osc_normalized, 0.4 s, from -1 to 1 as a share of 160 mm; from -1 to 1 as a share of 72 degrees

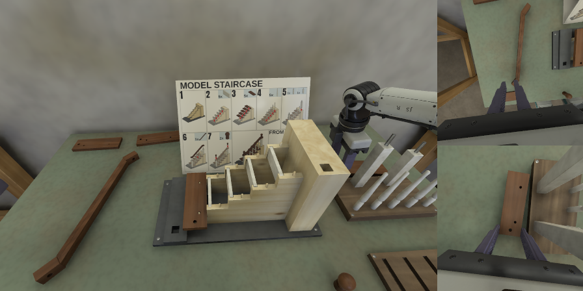R 560 -440 747, -2 -17 -99, -100 10 0, 58. L 390 379 953, 0 0 -100, 0 -100 0, 22. Base. Head -5 42. Camera 154 -7 1235, 74 -6 -67, -8 -100 0

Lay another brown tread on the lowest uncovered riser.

[0.031, 0.264, 0.548, 0.003, 0.000, 0.175, 0.26, 0.000, 0.000, 0.000, 0.000, 0.000, 0.000, 0.66, 0.000, 0.000, 0.000, 0.000, 0.000]
